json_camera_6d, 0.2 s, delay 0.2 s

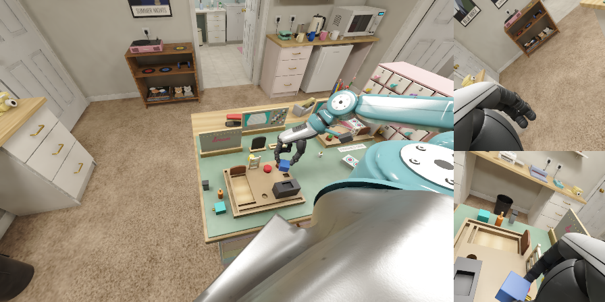R 193 32 552, -6 83 56, -97 -18 17, 14, tips 15 26 124, 15 65 125, 7 45 63. L -459 243 234, 0 67 74, 37 68 -63, 60, tips 15 -9 125, 24 -84 125, 7 -84 125. Base. Head -42 47. Camera 533, 0 -68 -73
{"right": {"position": [0.193, 0.032, 0.552], "rotation": [-0.240, 0.528, -0.815, -0.969, -0.182, 0.167], "gripper": 0.014, "thumb": [0.015, 0.026, 0.124], "index": [0.015, 0.065, 0.125], "middle": [0.007, 0.045, 0.063]}, "left": {"position": [-0.459, 0.243, 0.234], "rotation": [0.929, -0.276, 0.247, 0.371, 0.685, -0.627], "gripper": 0.060, "thumb": [0.015, -0.009, 0.125], "index": [0.024, -0.084, 0.125], "middle": [0.007, -0.084, 0.125]}, "base": [0.000, 0.000, 0.000], "head": [-0.735, 0.822]}

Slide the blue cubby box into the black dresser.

{"right": {"position": [0.174, 0.053, 0.551], "rotation": [0.040, 0.551, -0.834, -0.999, 0.026, -0.030], "gripper": 0.000, "thumb": [0.017, 0.038, 0.121], "index": [0.017, 0.054, 0.122], "middle": [0.007, 0.045, 0.063]}, "left": {"position": [-0.459, 0.243, 0.234], "rotation": [0.929, -0.276, 0.247, 0.371, 0.685, -0.627], "gripper": 0.059, "thumb": [0.015, -0.010, 0.125], "index": [0.024, -0.084, 0.125], "middle": [0.007, -0.083, 0.125]}, "base": [0.000, 0.000, 0.000], "head": [-0.736, 0.822]}
